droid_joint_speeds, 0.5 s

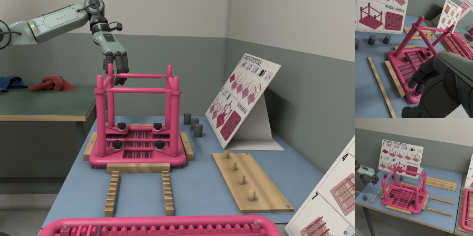R joints -26 15 97 -34 -102 68, 588 129 174, -3 4 -100, 61 -79 -5, 40, tips 19 26 148, 30 85 150, 8 86 150, -13 49 80. Torso joints 787. Base. Camera 794 -1097 372, 2 96 -27, 100 -1 3

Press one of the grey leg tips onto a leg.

[-0.22, -0.27, -0.15, -0.02, 0.51, 0.03, 0.65, 0.000, 0.000, 0.000, 0.000, 0.000, 0.000, 0.000, 0.000, 0.000, 0.000, 0.000, 0.000, 0.000, 0.000, 0.000, 0.000]
